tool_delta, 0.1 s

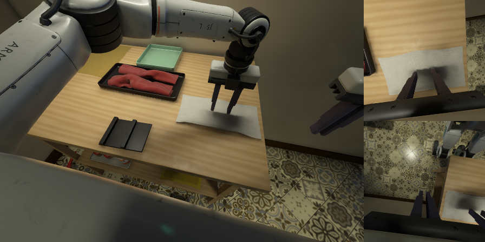R 375 320 203, 0 100 0, -97 0 24, 11. L 143 386 336, 0 100 -1, 97 0 -24, 47. Base. Head 14 54. Camera 423, 0 81 58, 100 0 0

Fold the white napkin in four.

R500500500500500500500 L501500502500500500500 B500500500
